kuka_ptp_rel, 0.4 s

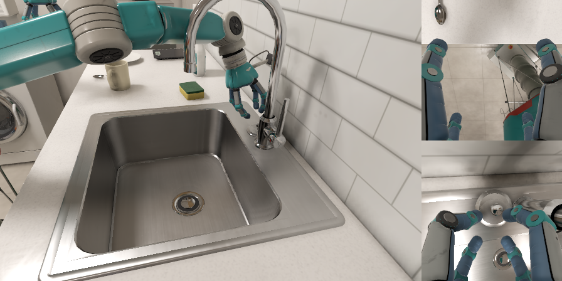R joints 103 75 -120 48 -76 71 -7, 534 -692 235, 9 -39 -92, -99 3 -11, 38, tips 0 -24 123, 27 0 123, 0 27 123, -27 0 123. L joints 120 24 -69 70 -65 103 -14, 418 -29 380, 0 0 -100, 0 -100 0, 126, tips 0 73 123, 73 0 123, 0 -73 123, -73 0 123. Torso joints 366. Camera -58 -917 540, 72 43 -55, 52 -85 2

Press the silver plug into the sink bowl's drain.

R: PTP_REL {A1 -4.15, A2 -1.11, A3 0.97, A4 -3.99, A5 1.55, A6 -2.59, A7 -1.98}
R: GRIP(27.2)
R: SET_thumb({thumb_x 0.0, thumb_y 2.2, thumb_z -0.2})
R: SET_index({index_x -3.0, index_y 0.0, index_z -0.2})
R: SET_middle({middle_x 0.0, middle_y -3.0, middle_z -0.2})
R: SET_ring({ring_x 3.1, ring_y 0.0, ring_z -0.2})
